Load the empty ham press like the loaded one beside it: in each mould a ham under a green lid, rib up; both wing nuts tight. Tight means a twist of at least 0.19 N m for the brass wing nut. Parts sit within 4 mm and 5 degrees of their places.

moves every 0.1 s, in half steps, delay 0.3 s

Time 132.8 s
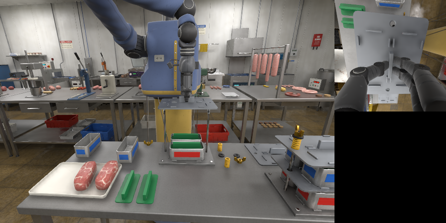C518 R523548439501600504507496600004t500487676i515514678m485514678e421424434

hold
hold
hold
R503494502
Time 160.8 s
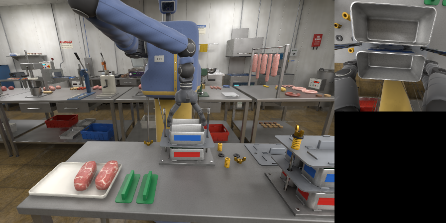C518 R525583450502600499400502507152t500408676i515590677m485590677e432451422

Rt500507503i500495502m500495502
R503494502t500499500i500501500m500501500
R503490502t500498499i500502500m500502500
R503476502t500498499i500503500m500503500
R502466501t500497498i500503499m500503499
R502464501t500492495i500509495m500508495
R503468502i500507495
R503478502
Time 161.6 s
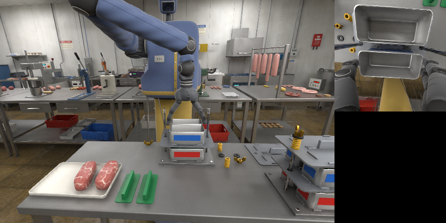C518 R525580450501600499400501507152t500405675i515593677m485593677e432449423

hold
Ri500501500
hold
R500496503t500507504i500497502m500495503
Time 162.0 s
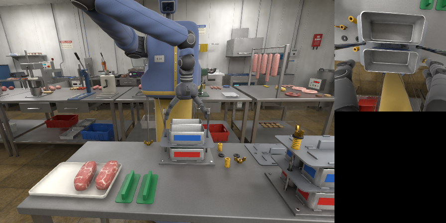C518 R525575450501600499400501507152t500398671i515600672m485600672e431444424

R490480507t500513506i500488506m500488506
R475462514i500487506m500488506
R449460525t500508503i500489504m500489503
R428468534i500490501m500490501e422472525
R410480538i500487500m500488500e410480528
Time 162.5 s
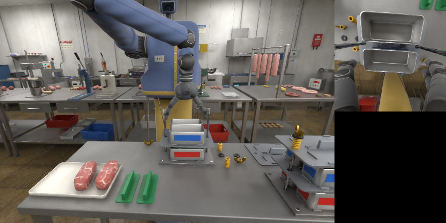C518 R524574451501600499400501507152t500404674i515597674m485596675e430443425

R404490536502498501500t500504500i500488500m500488500e401492529
R400502521502496501500t500510500i500488500m500488500e392504532
R400512504t500511500i500488500m500488500
R401518482500496503500t500510500i500488500m500488500
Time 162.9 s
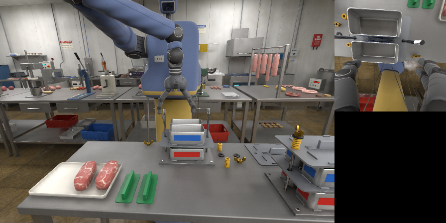C518 R507567458501600498400501506144t500412677i515578678m485579678e410437431

R406524465500496503500t500508500i500488500m500488500
R413528453500496503500t500508500i500488500m500488500
R420532443500496503500t500509499i500488500m500488500e407532541
R428532437500496503500t500510499i500488500m500488500e421528539
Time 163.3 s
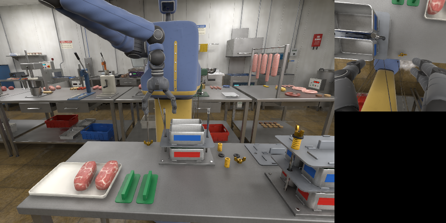C518 R488569458501600499400501504119t500424677i515566678m485565678e392440437

R430532433t500510500i500488500m500488500e430528538
R431532432499496502500t500510500i500495500m500495500e435530537
R432532430499496502500t500511500i500495500m500495500e443530533
R432532430499496502500t500510500i500496500m500496500e450528530
